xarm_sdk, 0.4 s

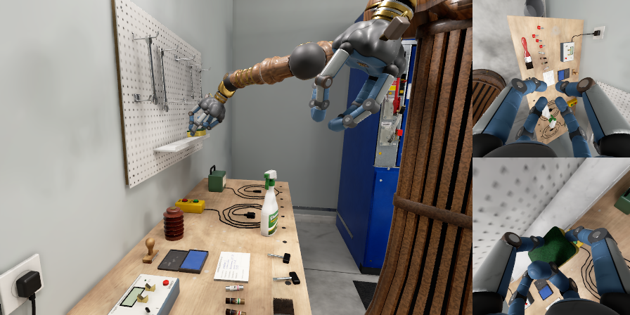R 614 -800 406, 40 -45 -80, -53 60 -60, 0, tips 0 -33 179, 50 1 180, 0 -26 113, -50 1 179. L 734 -28 501, 30 -35 -89, 94 -1 33, 31, tips 0 25 179, 25 0 179, 0 -25 179, -25 0 179. Camera 1174 263 519, -58 -79 -20, -80 59 1
right.set_servo_cartesian([614.5, -799.7, 405.9, -143.5, 0.0, -138.5])
right.set_gripper_position(0)
right.move_thumb(0.0, -32.7, 178.9)
right.move_index(50.5, 0.6, 179.6)
right.move_middle(0.0, -25.8, 113.4)
right.move_ring(-50.5, 0.7, 179.3)
left.set_servo_cartesian([733.6, -28.1, 501.3, 159.8, 19.0, 82.4])
left.set_gripper_position(135)
left.move_thumb(0.0, 25.4, 179.0)
left.move_index(25.3, 0.0, 179.1)
left.move_middle(0.0, -25.3, 179.1)
left.move_ring(-25.0, 0.0, 178.6)

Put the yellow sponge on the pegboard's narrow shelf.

right.set_servo_cartesian([656.9, -854.0, 388.9, -143.2, 0.0, -134.8])
right.set_gripper_position(1)
right.move_thumb(0.0, -32.1, 178.7)
right.move_index(46.8, 0.3, 178.7)
right.move_middle(0.0, -25.6, 113.6)
right.move_ring(-46.5, 0.1, 178.7)
left.set_servo_cartesian([734.0, -29.6, 501.0, 159.8, 19.0, 82.4])
left.set_gripper_position(132)
left.move_thumb(0.0, 25.3, 179.0)
left.move_index(25.2, 0.0, 179.1)
left.move_middle(0.0, -25.2, 179.2)
left.move_ring(-25.5, 0.0, 178.7)
